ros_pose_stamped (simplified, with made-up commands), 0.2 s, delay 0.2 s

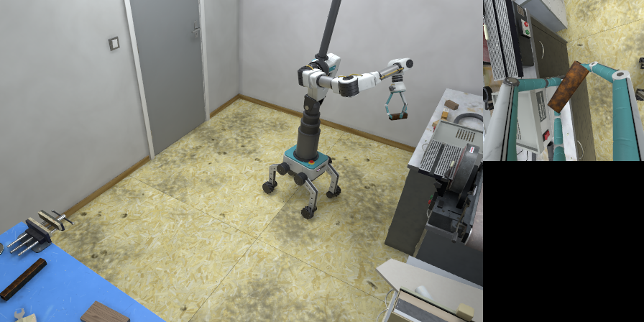R 627 -42 289, 42 -24 -87, -76 44 -49, 44, tips 0 -11 192, 37 5 196, -37 5 196. Base. Camera 1339 -2028 1384, -57 56 -60, 70 71 1
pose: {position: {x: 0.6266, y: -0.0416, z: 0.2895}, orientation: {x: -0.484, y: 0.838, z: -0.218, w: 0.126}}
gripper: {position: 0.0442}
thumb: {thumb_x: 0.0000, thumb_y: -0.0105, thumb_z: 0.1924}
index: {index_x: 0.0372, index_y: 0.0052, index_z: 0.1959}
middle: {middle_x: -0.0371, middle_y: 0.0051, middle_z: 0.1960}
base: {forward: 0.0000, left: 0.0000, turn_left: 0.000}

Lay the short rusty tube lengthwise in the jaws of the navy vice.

pose: {position: {x: 0.6263, y: -0.0411, z: 0.2900}, orientation: {x: -0.484, y: 0.838, z: -0.219, w: 0.125}}
gripper: {position: 0.0292}
thumb: {thumb_x: 0.0000, thumb_y: -0.0104, thumb_z: 0.1921}
index: {index_x: -0.0042, index_y: -0.0025, index_z: 0.1860}
middle: {middle_x: 0.0048, middle_y: -0.0026, middle_z: 0.1860}
base: {forward: -0.0700, left: -0.0915, turn_left: -0.061}
